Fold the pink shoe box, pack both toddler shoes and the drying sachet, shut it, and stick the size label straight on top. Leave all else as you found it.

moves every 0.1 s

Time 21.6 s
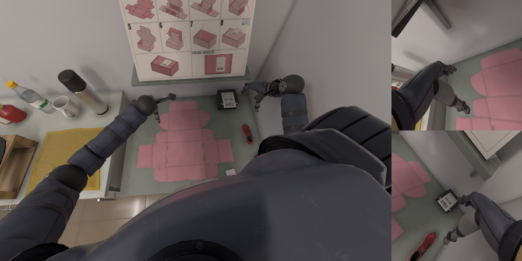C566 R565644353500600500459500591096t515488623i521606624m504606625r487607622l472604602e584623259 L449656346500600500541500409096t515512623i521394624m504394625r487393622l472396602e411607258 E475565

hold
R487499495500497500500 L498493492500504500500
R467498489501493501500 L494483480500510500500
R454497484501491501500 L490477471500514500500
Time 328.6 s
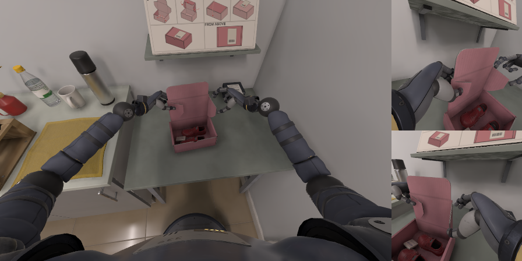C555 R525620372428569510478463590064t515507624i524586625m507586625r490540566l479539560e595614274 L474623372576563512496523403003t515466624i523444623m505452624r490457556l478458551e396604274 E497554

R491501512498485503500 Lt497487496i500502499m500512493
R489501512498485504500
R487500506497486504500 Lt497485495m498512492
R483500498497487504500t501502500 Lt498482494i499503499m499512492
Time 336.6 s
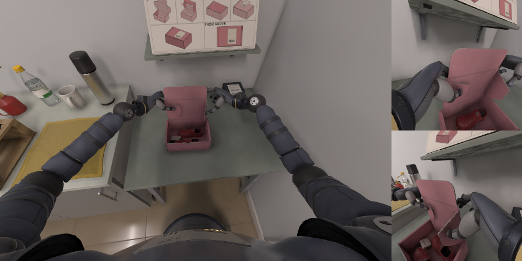C555 R511621372421561495470469590069t514504624i524589626m506589625r490540566l478540559e587614281 L474623372576563512497523403005t513468624i523445623m508450625r490457556l478458551e396604274 E497554

R495501500498500500500t502518499i499492500m500491499
R497500500t501509500i500496500m500496500r500500497l501500497
R497501500499501500500t501505500i500496500m500496500r500500497
R497501501499501500500t500497501i501498500m500499501r500500503l500499503 Lt497483494i499503499m497512493
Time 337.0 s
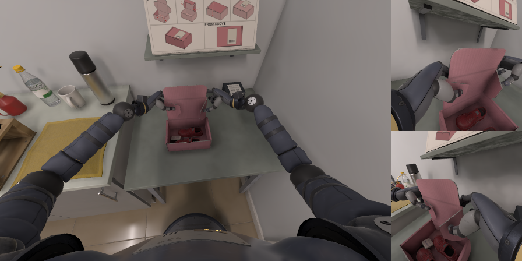C555 R509622372421561494470471591051t515516624i523583626m506582625r490540562l479540556e586614282 L474623372576563512497523403005t513468624i523445623m508450625r490457556l478458551e396604274 E497554

R497501500499501499500t501496500r500501503l500500502 Lt497481493i499504499
R498501500499501499500t501498500i500497500m500497500r500500503l500500503 Lt498486495i500502499
R499500500499501500500t501505500i500498500m500498500l500500501 Lm502513492
R499500500t501509499i500497499m500497499r500500498l500500499 Lm503514492
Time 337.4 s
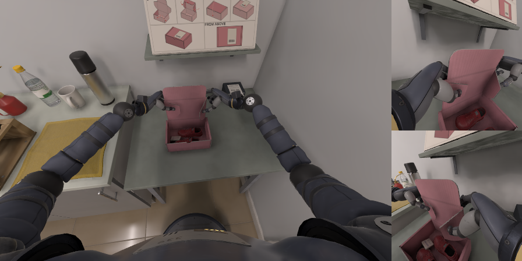C555 R508622372422562494471473592051t515513624i524580626m506579625r490540566l479539559e586614282 L474623372576563512497523403005t510468624i523445623m503451625r490457556l478458551e396604274 E497554

R499501500t501509499m500498499l500500498 Li499503499m502513492
R499501500t501508499i500497500m500497499r500500497l501500497 Lm500510494
R499500500499501500500t501506500m500497500r500501498l501501498
R499500500t501505500i500498500m500497500r500501498
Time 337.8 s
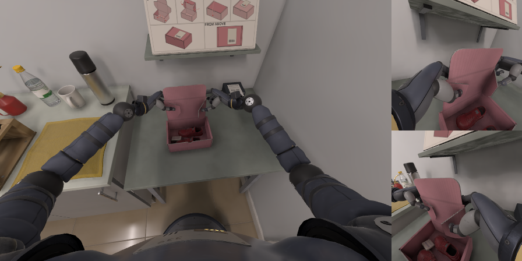C555 R507622372421562494472474592040t515521624i524576625m506576624r490540563l479539556e586614282 L474623372576563512497523403005t513468624i523446623m508451625r490457556l478458551e396604274 E497554

Rt501505500i500497500m500497500 Lt497483494m497508495
Rt501505499i500497500m500497500 Lt497480494i499504499m497509495
R500501501t501505499i500497500 Lt497483494i500503499
Rt501505499i500497500m500498500 Lt498484495m498511495
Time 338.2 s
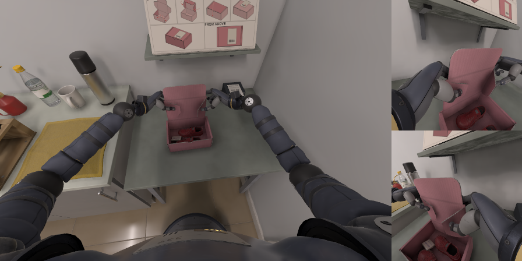C555 R507623373422562494472474592034t515524624i524574625m506572624r490541562l479540556e585614282 L474623372576563512497523403005t512467624i522445623m506450625r490457556l478458551e396604274 E497554

R501500500499501499500m500498500 Lt498482494i499505498m498512493
R501500500t500505500i499497500m500498500l500500499 Lt499480492i499507497m500515490
Rt500506499i499496499m500498500r500500499 Lt499482494i499506498m501514491
R501500501t500507499i500496499m500497500r500500498l500500499 Lt498479492m497511493
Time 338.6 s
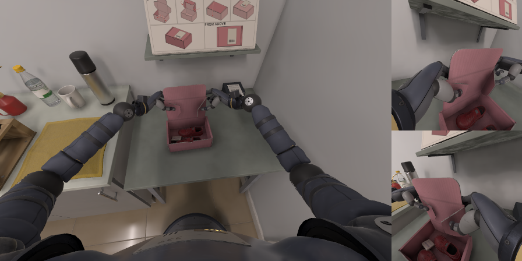C555 R508623373422562494473475593029t515526624i523572625m506570624r490541561l479540555e586614283 L474623372576563512497523403005t512468624i523446623m506451625r490457556l478458551e396604274 E497554

Ri500495499l500500499 Lt498478492i499506498m498512493
Rt500507498i500495499m500497499 Lt498480493i499505498m498511494
R501501500t500508498i499495499m500497499l500500499 Lt497478492i499506497
R501501500500501500500t500508498i499494499m500497499r500501499
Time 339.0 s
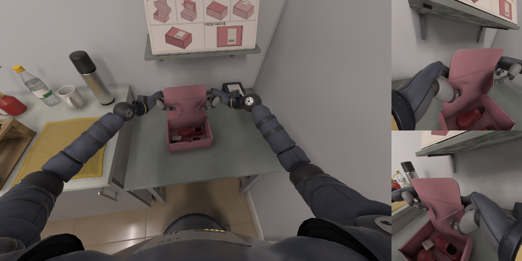C555 R508623373422562494473475593022t515530623i524570625m506566624r490541560l478540554e586614283 L475623372576563512497523403004t512468624i523446623m507451625r490457556l478458551e396604274 E497554

R501501500499501500500t500508499i499493499m500497500 Lm498512493
Rt500508499i500493499r500501499l500501499
R501500500t501509498i500492499m500496499 Lm499514492
R501500501t501510497i499491498m500494498r499500499 Lm500516490
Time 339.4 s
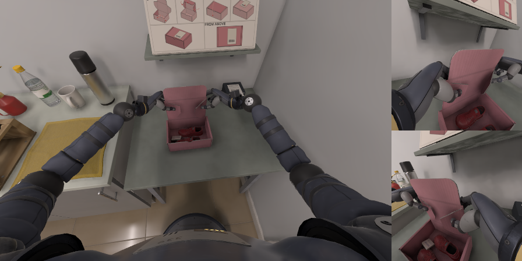C555 R508623373422562494473476593015t515535623i524567625m506564624r490542559l478541553e586614283 L475623372576563512497523403004t511467624i523446623m504451625r490457556l478458551e396604274 E497554

Rt500510497i499490498m500493498r499500499l500500499
Rt500510497i499490498r500501498 Lm499514491
Rt500510497i499490498m500495499 Lm499513492
Rt500511496i499490497m500495498l501500499
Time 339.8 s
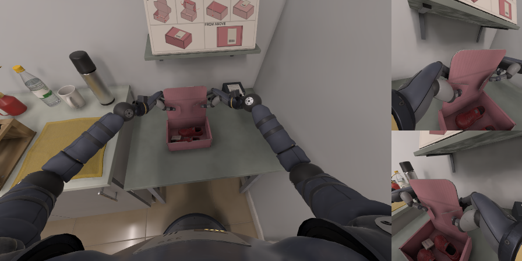C555 R508623373422562494473476593005t516540622i524562625m506559623r490543557l478541552e586614283 L475623372576563512497523403004t511468624i523446622m506451625r490457556l478458551e396604274 E497554

Rt500512496i498490497m500494498
Ri498490497l500501499 Lm499514491
Rt500511496m499495499r499500499
Rt500512495i499489496m499494498
Lt498481493i499505498m499511494
